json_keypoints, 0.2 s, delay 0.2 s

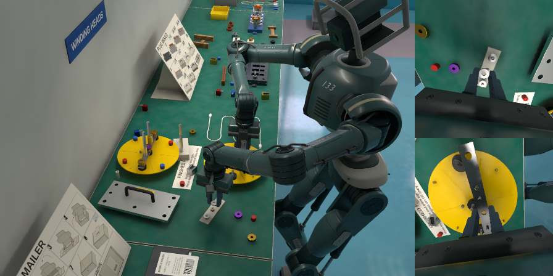R 347 -75 109, -1 0 -100, -96 28 1, 22. L 483 143 72, 0 0 -100, 86 -52 0, 22. Base. Camera 627 1189 1135, -9 -79 -60, -99 12 0
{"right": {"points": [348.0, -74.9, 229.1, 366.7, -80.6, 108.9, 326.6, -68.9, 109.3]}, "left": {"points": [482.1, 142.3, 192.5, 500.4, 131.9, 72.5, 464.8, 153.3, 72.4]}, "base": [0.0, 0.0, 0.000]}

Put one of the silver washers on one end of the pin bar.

{"right": {"points": [347.8, -74.8, 229.9, 356.1, -77.4, 109.8, 336.9, -71.8, 110.0]}, "left": {"points": [480.9, 160.6, 232.2, 491.2, 162.0, 112.2, 471.3, 160.3, 112.2]}, "base": [0.0, 0.1, 0.000]}
